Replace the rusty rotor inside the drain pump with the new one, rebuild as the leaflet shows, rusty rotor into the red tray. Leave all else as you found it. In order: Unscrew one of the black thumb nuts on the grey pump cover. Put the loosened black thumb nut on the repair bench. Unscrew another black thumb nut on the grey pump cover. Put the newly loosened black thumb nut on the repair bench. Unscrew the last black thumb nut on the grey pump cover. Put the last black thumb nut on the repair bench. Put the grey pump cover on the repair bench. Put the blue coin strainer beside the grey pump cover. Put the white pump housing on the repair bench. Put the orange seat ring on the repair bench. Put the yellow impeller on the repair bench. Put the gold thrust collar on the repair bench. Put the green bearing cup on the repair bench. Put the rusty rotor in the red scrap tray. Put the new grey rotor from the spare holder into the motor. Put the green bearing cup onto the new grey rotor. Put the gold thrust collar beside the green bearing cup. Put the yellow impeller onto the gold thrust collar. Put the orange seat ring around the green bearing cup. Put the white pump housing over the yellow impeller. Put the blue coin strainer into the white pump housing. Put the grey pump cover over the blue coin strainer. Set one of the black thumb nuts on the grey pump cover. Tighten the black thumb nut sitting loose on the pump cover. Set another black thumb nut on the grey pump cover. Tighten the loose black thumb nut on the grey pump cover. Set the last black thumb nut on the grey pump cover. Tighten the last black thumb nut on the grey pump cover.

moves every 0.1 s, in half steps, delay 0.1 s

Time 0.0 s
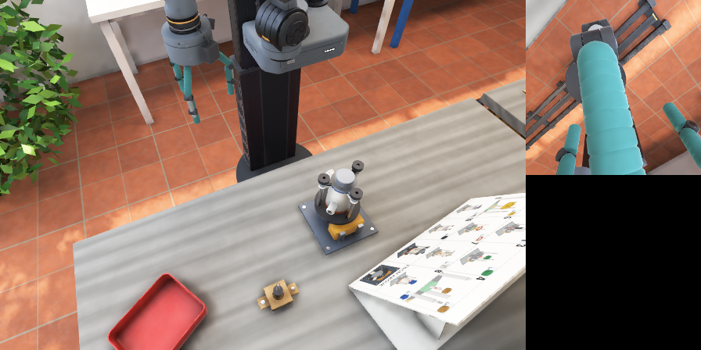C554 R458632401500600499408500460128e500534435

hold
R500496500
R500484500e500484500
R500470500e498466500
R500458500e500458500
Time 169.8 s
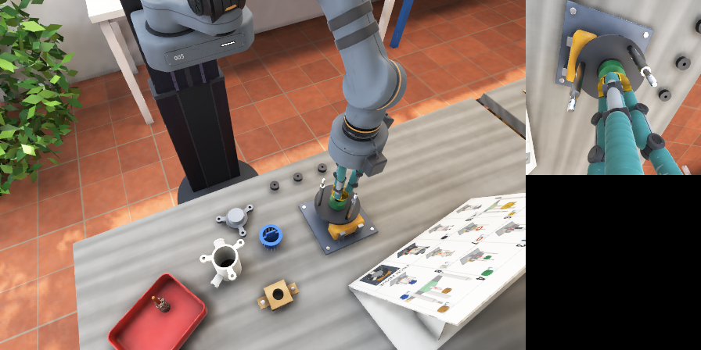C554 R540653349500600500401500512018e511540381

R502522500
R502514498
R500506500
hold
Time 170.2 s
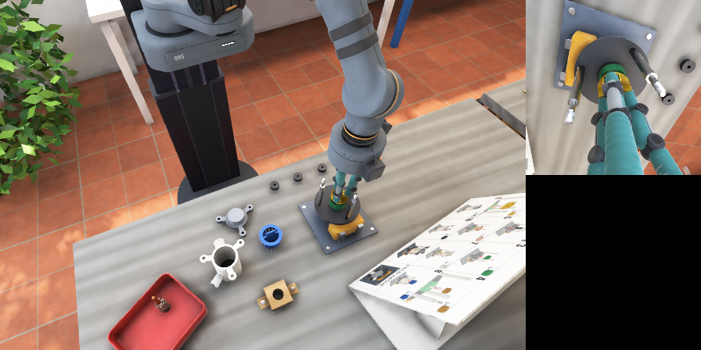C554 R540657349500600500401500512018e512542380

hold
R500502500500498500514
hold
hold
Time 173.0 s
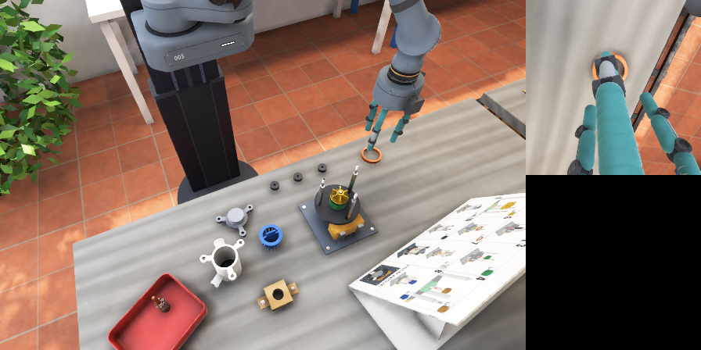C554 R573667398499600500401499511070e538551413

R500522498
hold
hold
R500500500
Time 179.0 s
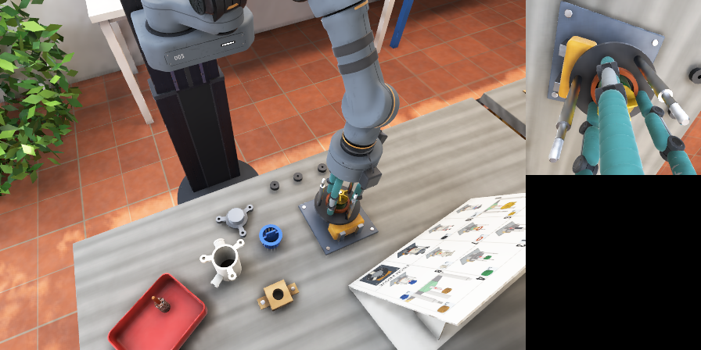C554 R540665349499600499401499511056e514547379

hold
hold
R502504502500500500513
hold
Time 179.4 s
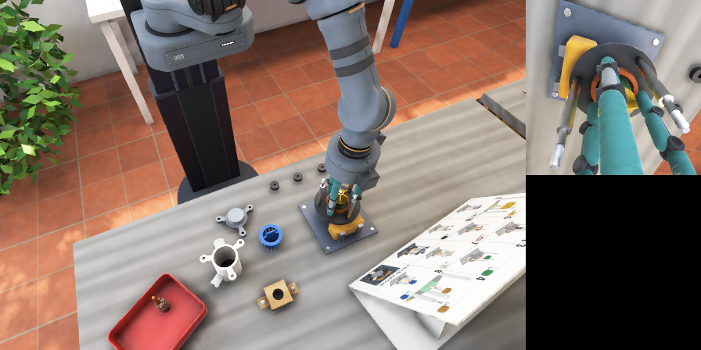C554 R540665349500600500401500511057e514547378

hold
hold
R500500500
hold
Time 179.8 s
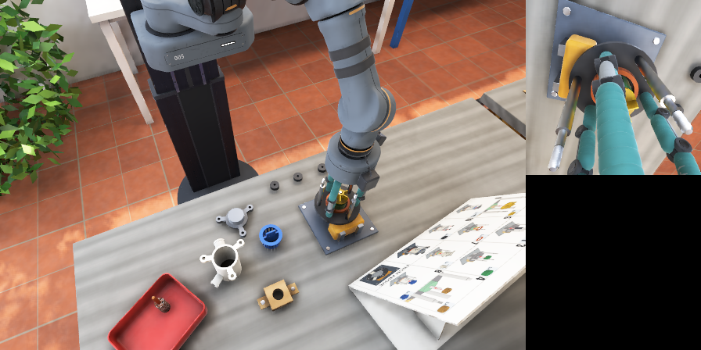C554 R540666349500600500401500511069e514547378

R500494498
R500468500
R500440500
R498416502
R498404502e480448530
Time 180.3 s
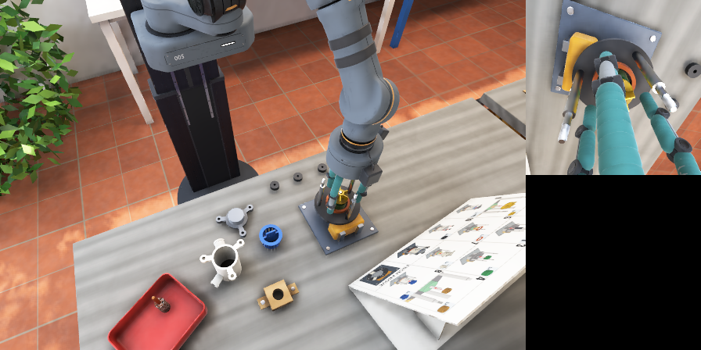C554 R540656349500600500401500511069e511539381

R498400498
R492406494
R462436478
R430468461
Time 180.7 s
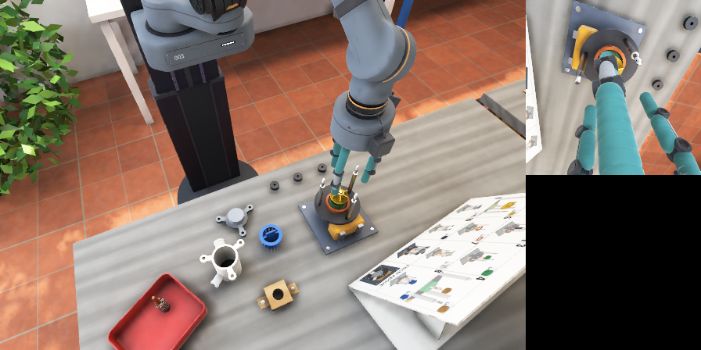C554 R537634347501600499401501511069e504529386

R412488451
R410498449
R412502451
R412502453
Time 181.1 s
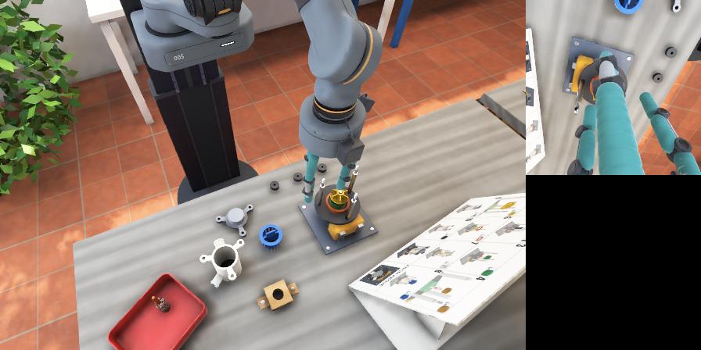C554 R520633337501600500401501511069e493527379

R412504453
R412508451
R412512451
R414516453
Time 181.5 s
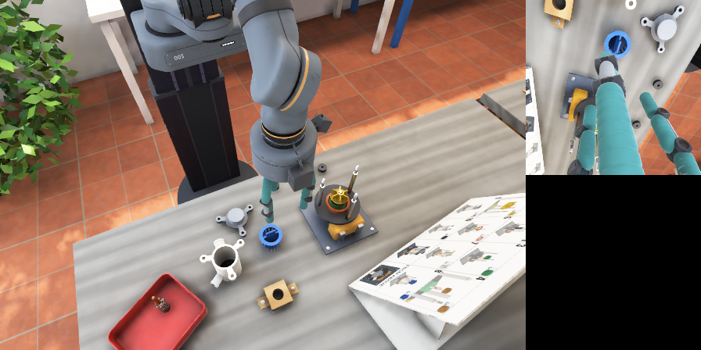C554 R501634326501600500401501511069e481527371

R416524453
R420532455
R426546459
R436560465
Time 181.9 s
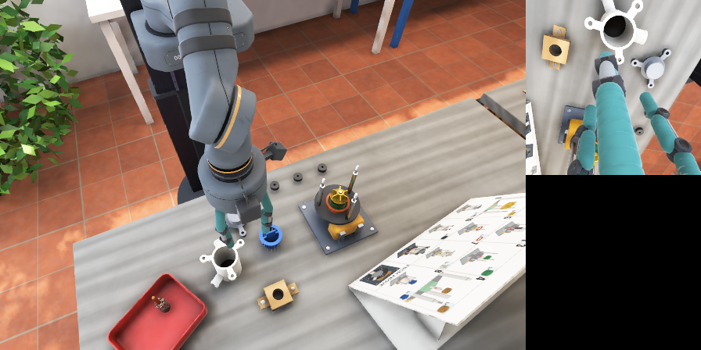C554 R482641316500600500401500511069e471533361

R458562476
R480556488
R496532496
hold
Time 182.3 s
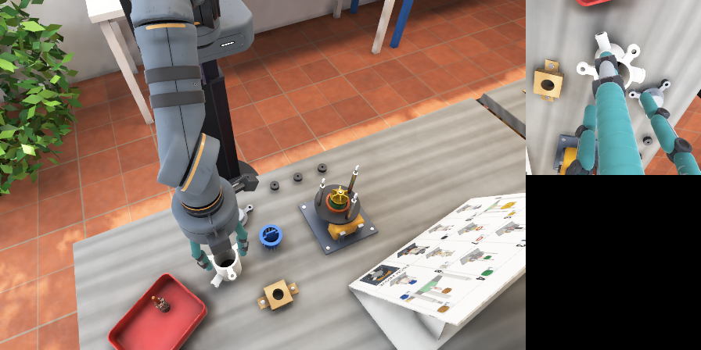C554 R474654311500600500401500511069e467540355

hold
hold
R500526502500498500500
R500552504
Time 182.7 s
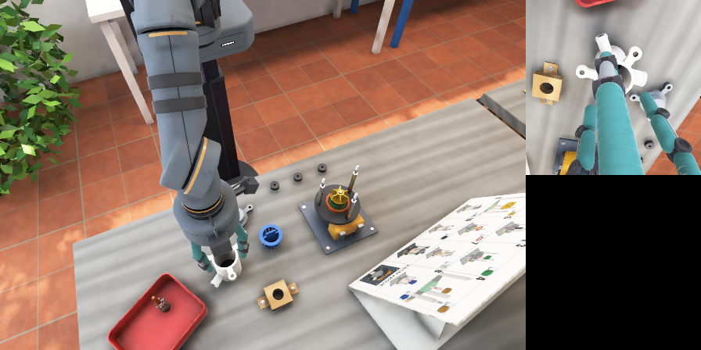C554 R474656312500600500401500511069e467541354

R500552502500498500500
R500538500
R500518502
hold
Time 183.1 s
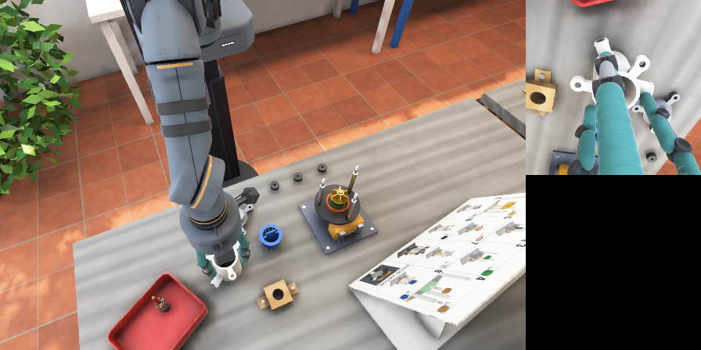C554 R474664312500600500400500510069e468547351

R500500500
R500500500500500500479
hold
hold
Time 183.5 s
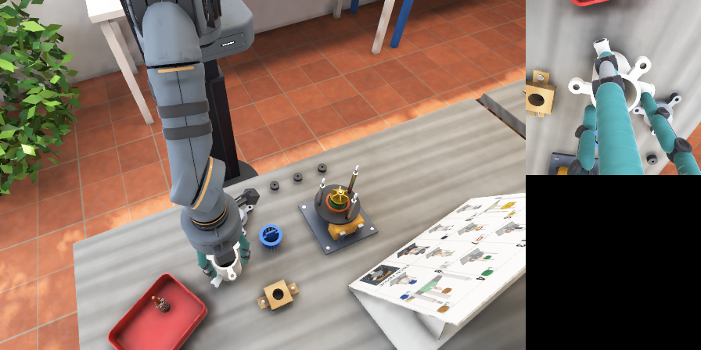C554 R474664312500600500400500510068e468546351

hold
hold
hold
hold
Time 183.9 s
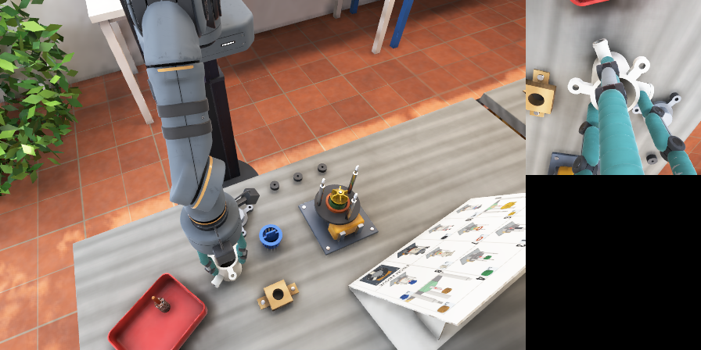C554 R474664312500600500400500510057e468546352

hold
R500496500
R500468500
R500436500
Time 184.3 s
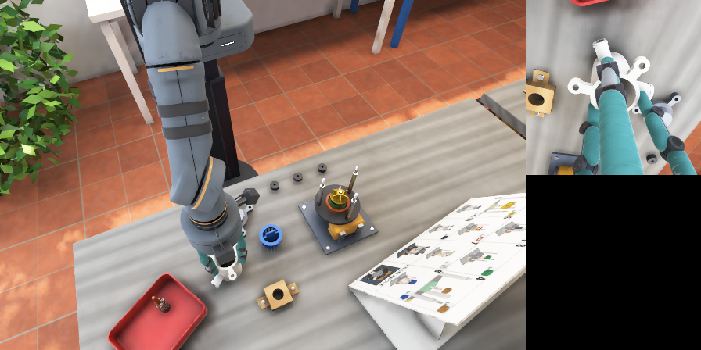C554 R474661312500600500400500510056e468544353

R504412504
R508404506
R516400508
R522402512
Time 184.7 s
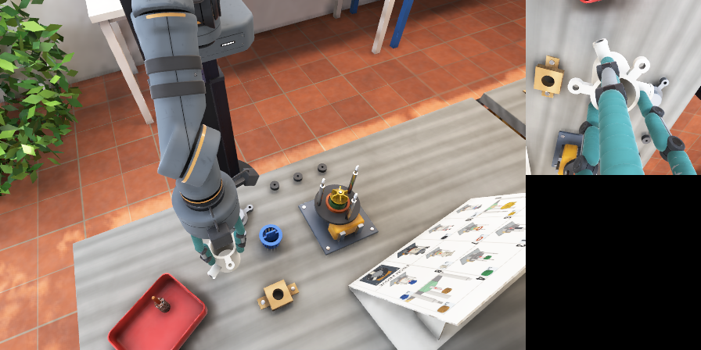C554 R476644313501600499400501510056e468532361

R530404518
R540408522
R552416528502502502500
R562426531
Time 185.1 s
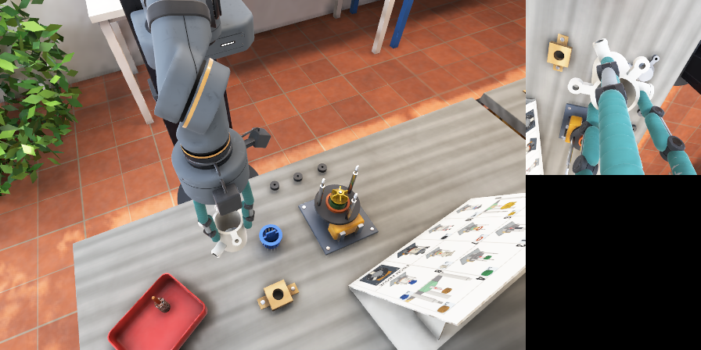C554 R483623317500600499401500510056e471523371

R572438537
R578450541
R584462545500500500500
R588474547
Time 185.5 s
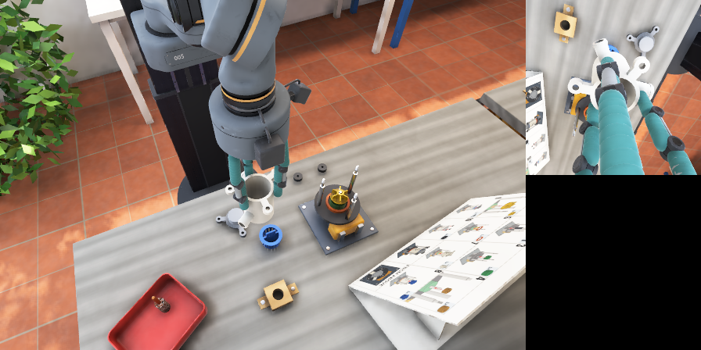C554 R499610326500600500401500511056e479519380

R588484547
R590492549
R590500547
R590506547
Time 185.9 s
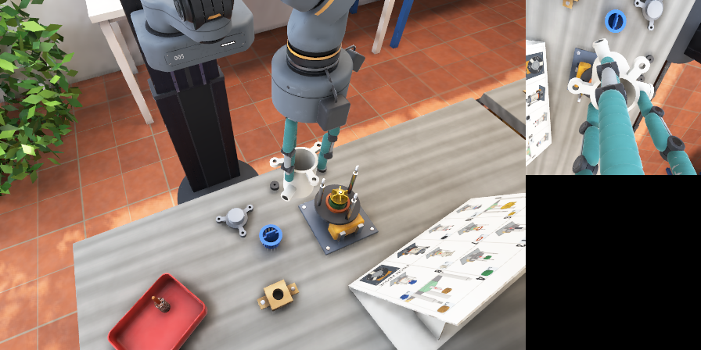C554 R519607337499600500401499511056e490519386

R588516547
R582530545500500498500
R560556533e548522516
R538578520e540526504
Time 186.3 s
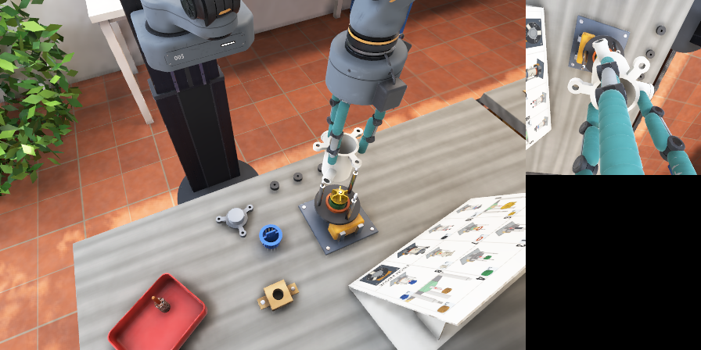C554 R538614348499600500401499511056e501524390

R516594508
R502596500
R498582498
R498560500
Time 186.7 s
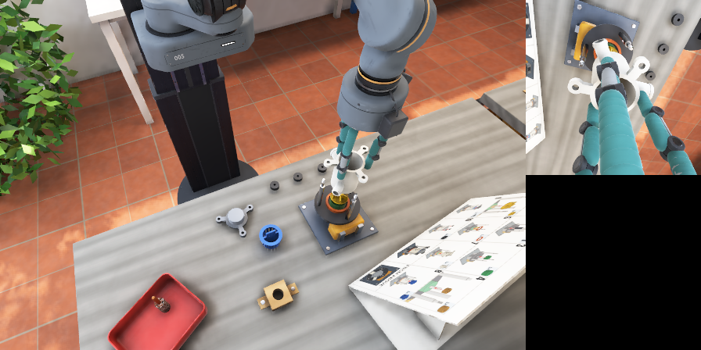C554 R541632349500600501401500511056e507530386

R498532500
hold
hold
hold
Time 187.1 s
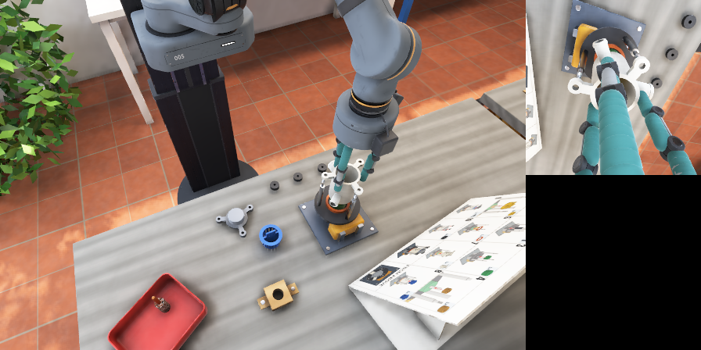C554 R541638349500600500401500511056e508532386

hold
R498506500
R498514500
R500516500
